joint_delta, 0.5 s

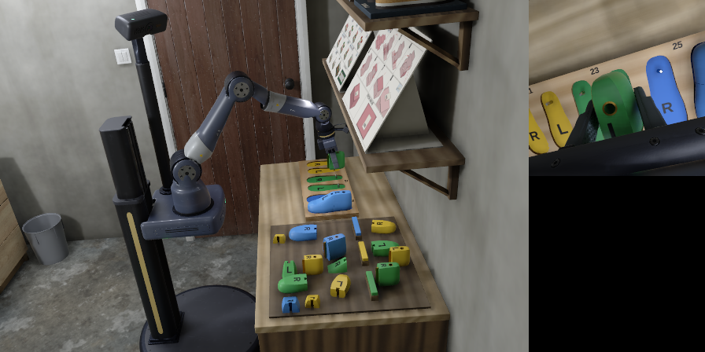R joints -13 46 66 -3 56 15, 638 121 135, 22 0 -98, -1 -100 0, 46. Torso joints 498. Base. Camera 440 -1648 1005, -5 89 -45, 99 0 -10

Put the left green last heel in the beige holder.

R498529522494450508490
